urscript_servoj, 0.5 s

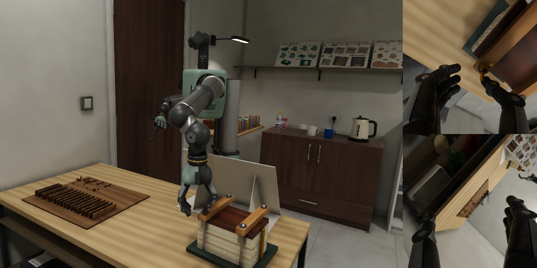R joints 113 128 -138 142 -48 13 3, 279 -221 201, 34 76 -56, -31 65 69, 126, tips 0 -76 145, 23 74 147, 0 74 147, -23 74 147. L joints 90 64 -145 16 -70 52 34, 344 825 182, -2 0 -100, -95 31 2, 38, tips 0 30 145, 23 -25 147, 0 -25 147, -23 -25 147. Torso joints 815. Base. Camera 612 1603 592, -33 -92 -21, -94 33 4
servoj([1.9766, 2.2308, -2.4114, 2.4780, -0.8365, 0.2309, 0.0476]) # right
rq_move(0) # right
set_thumb([0.000, -0.076, 0.145]) # right
set_index([0.023, 0.074, 0.147]) # right
set_middle([0.000, 0.074, 0.147]) # right
set_ring([-0.023, 0.074, 0.147]) # right
servoj([1.5640, 1.1134, -2.5314, 0.2786, -1.2156, 0.9019, 0.5911]) # left
rq_move(179) # left
set_thumb([0.000, 0.030, 0.145]) # left
set_index([0.023, -0.025, 0.147]) # left
set_middle([0.000, -0.025, 0.147]) # left
set_ring([-0.023, -0.025, 0.147]) # left
set_torso([0.815])
set_base([0.000, 0.000, 0.0000])

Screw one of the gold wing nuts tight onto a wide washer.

servoj([1.9747, 2.2327, -2.4158, 2.4748, -0.8346, 0.2313, 0.0399]) # right
set_index([0.023, 0.074, 0.146]) # right
servoj([1.7364, 1.3578, -2.0989, 0.6520, -1.3844, 0.3025, 0.9671]) # left
rq_move(185) # left
set_thumb([0.000, 0.026, 0.145]) # left
set_middle([0.000, -0.026, 0.147]) # left
set_ring([-0.023, -0.026, 0.147]) # left
set_torso([0.817])
set_base([0.000, 0.000, -0.0012])
